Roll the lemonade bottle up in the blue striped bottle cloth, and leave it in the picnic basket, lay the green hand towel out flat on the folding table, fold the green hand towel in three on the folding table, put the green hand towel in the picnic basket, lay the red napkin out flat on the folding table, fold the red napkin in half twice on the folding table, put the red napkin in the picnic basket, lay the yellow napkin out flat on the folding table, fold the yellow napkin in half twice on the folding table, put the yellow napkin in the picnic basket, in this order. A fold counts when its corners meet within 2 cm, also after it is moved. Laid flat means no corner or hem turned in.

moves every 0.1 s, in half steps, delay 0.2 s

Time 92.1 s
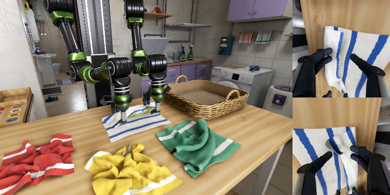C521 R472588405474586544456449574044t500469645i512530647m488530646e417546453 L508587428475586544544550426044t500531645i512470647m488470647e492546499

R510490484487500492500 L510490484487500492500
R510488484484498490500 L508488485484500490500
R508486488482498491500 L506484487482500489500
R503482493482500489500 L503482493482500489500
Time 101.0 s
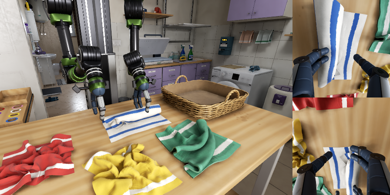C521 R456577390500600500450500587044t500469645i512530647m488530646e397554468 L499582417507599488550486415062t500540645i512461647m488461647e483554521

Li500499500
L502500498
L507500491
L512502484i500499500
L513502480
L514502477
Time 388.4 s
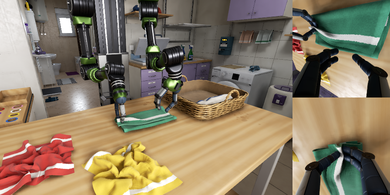C521 R474594409503600492462508592003t500491642i512512646m488512647e412555496 L521580413456588482581548533034t500537646i512485647m488486647e516539501

hold
hold
R500496502
R500492502
R502490502
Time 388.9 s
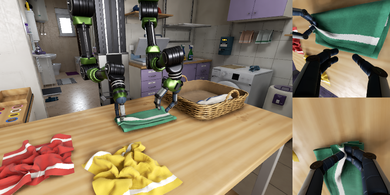C521 R474594409503600492462508592000t500499640i512516647m488515647e412555495 L521580413456588482581548533034t500537646i512485647m488486647e516539501

R502488502
R502486500
R502486500
R502486500
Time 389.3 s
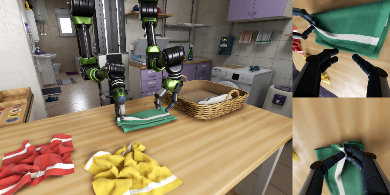C521 R475593409503600492462508592000t500500640i512516648m488516648e412555495 L521580413456588482581548533034t500537646i512485647m488486647e516539501

R502486500
Rt500506497
hold
hold
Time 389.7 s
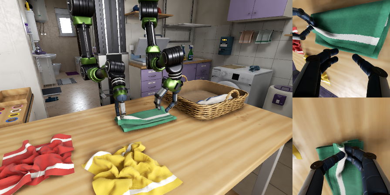C521 R475591409503600492462508592000t500500640i512516648m488516648e412555495 L521580413456588482581548533034t500537646i512485647m488486647e516539501

hold
R504498499
R505498495
R509500490
R508500488
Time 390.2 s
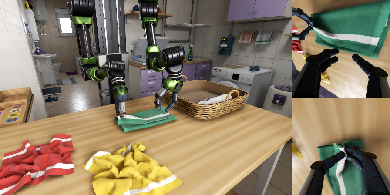C521 R475591409503600492462508592000t500500640i512516648m488516648e413555494 L521580413456588482581548533034t500537646i512485647m488486647e516539501

R510500486
R510500486
R510500486
R508500488
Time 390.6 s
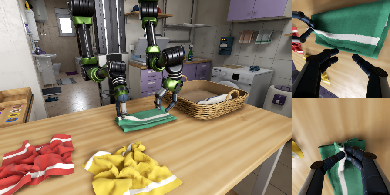C521 R477591407503600492462508592000t500500640i512516648m488516648e414555492 L521580413456588482581548533034t500537646i512485647m488486647e516539501

R507500493
hold
hold
hold
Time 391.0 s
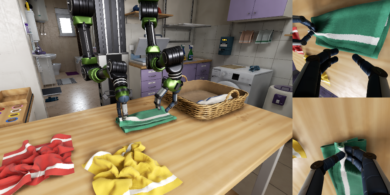C521 R478591404503600492462508592000t500500640i512516648m488516648e416555490 L521580413456588482581548533034t500537646i512485647m488486647e516539501

hold
Rt500483505
Rt500480505
Rt500473508
Rt500473505
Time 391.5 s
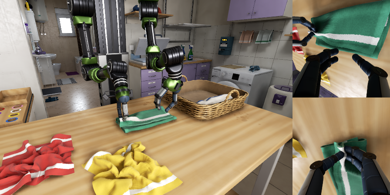C521 R478591404503600492462508592003t500494642i512514647m488514647e416555490 L521580413456588482581548533034t500537646i512485647m488486647e516539501

Rt500474502
Rt500477499
Rt500479497
hold
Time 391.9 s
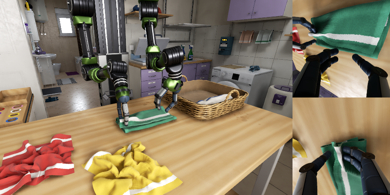C521 R478591404503600492462508592033t500462648i512512647m488512647e416555490 L521580413456588482581548533034t500537646i512485647m488486647e516539501

hold
hold
R500492502
R500486502
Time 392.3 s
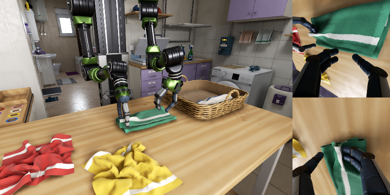C521 R478591404503600492462508592049t500446646i512512647m488512647e416555490 L521580413456588482581548533034t500537646i512485647m488486647e516539501

R500480502
R498480502
R498484502
hold
